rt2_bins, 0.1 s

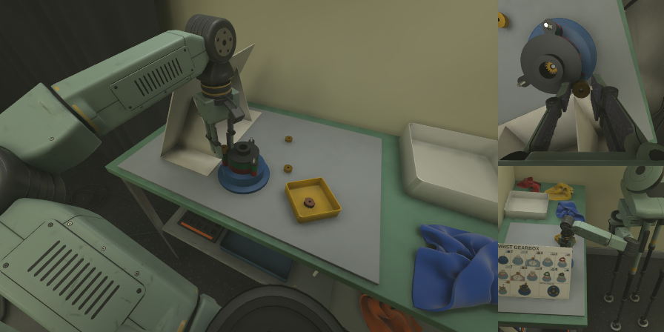R 602 218 126, 0 0 -100, -83 56 0, 31. Base. Head 18 45. Camera 233 25 460, 67 22 -71, 31 -95 0

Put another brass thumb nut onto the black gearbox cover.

0 128 128 128 128 128 172 190 128 128 128 128 128
